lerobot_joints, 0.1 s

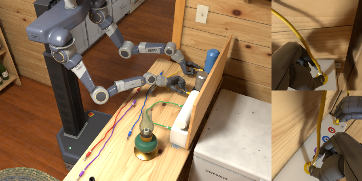R joints 1 41 -49 61 1 -24 -56, 695 40 63, 93 -19 -32, 14 97 -17, 4, tips 15 32 124, 16 60 126, 6 43 74, -10 40 66, -21 39 60. L joints 8 38 -8 62 4 -54 -153, 728 273 61, 94 29 -16, 5 34 94, 5, tips 15 -32 124, 15 -62 126, 7 -44 74, -10 -40 66, -22 -39 59. Torso joints 581. Base. Camera 841 -1230 1235, -25 69 -68, 94 33 -1
{"right_j1.pos": 1.4, "right_j2.pos": 40.9, "right_j3.pos": -49.1, "right_j4.pos": 60.8, "right_j5.pos": 0.8, "right_j6.pos": -24.2, "right_j7.pos": -55.9, "right_grip.pos": 5, "right_thumb_x.pos": 15.1, "right_thumb_y.pos": 32.2, "right_thumb_z.pos": 124.4, "right_index_x.pos": 15.7, "right_index_y.pos": 59.9, "right_index_z.pos": 126.0, "right_middle_x.pos": 5.9, "right_middle_y.pos": 43.3, "right_middle_z.pos": 73.7, "right_ring_x.pos": -9.9, "right_ring_y.pos": 39.8, "right_ring_z.pos": 65.8, "right_little_x.pos": -21.4, "right_little_y.pos": 39.1, "right_little_z.pos": 59.6, "left_j1.pos": 8.1, "left_j2.pos": 38.4, "left_j3.pos": -8.2, "left_j4.pos": 62.2, "left_j5.pos": 3.9, "left_j6.pos": -53.7, "left_j7.pos": -153.3, "left_grip.pos": 5, "left_thumb_x.pos": 14.7, "left_thumb_y.pos": -32.3, "left_thumb_z.pos": 124.0, "left_index_x.pos": 15.3, "left_index_y.pos": -61.5, "left_index_z.pos": 125.6, "left_middle_x.pos": 6.6, "left_middle_y.pos": -43.6, "left_middle_z.pos": 74.2, "left_ring_x.pos": -10.1, "left_ring_y.pos": -40.1, "left_ring_z.pos": 65.8, "left_little_x.pos": -21.7, "left_little_y.pos": -39.3, "left_little_z.pos": 59.1, "t1.pos": 580.8, "forward.pos": 0.0, "left.pos": 0.0, "turn_left.pos": 0.0}

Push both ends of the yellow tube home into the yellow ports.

{"right_j1.pos": 1.4, "right_j2.pos": 40.1, "right_j3.pos": -48.8, "right_j4.pos": 60.8, "right_j5.pos": -1.1, "right_j6.pos": -23.0, "right_j7.pos": -55.7, "right_grip.pos": 0, "right_thumb_x.pos": 15.1, "right_thumb_y.pos": 37.2, "right_thumb_z.pos": 124.4, "right_index_x.pos": 16.7, "right_index_y.pos": 52.9, "right_index_z.pos": 126.0, "right_middle_x.pos": 5.8, "right_middle_y.pos": 43.4, "right_middle_z.pos": 73.9, "right_ring_x.pos": -9.9, "right_ring_y.pos": 39.8, "right_ring_z.pos": 66.0, "right_little_x.pos": -20.9, "right_little_y.pos": 39.1, "right_little_z.pos": 59.2, "left_j1.pos": 8.0, "left_j2.pos": 38.3, "left_j3.pos": -8.2, "left_j4.pos": 62.4, "left_j5.pos": 3.6, "left_j6.pos": -53.8, "left_j7.pos": -152.9, "left_grip.pos": 0, "left_thumb_x.pos": 14.7, "left_thumb_y.pos": -35.3, "left_thumb_z.pos": 124.0, "left_index_x.pos": 16.3, "left_index_y.pos": -55.5, "left_index_z.pos": 125.6, "left_middle_x.pos": 6.5, "left_middle_y.pos": -43.2, "left_middle_z.pos": 73.5, "left_ring_x.pos": -10.1, "left_ring_y.pos": -40.2, "left_ring_z.pos": 65.9, "left_little_x.pos": -21.4, "left_little_y.pos": -39.3, "left_little_z.pos": 59.1, "t1.pos": 580.8, "forward.pos": -0.1, "left.pos": 0.0, "turn_left.pos": 0.0}
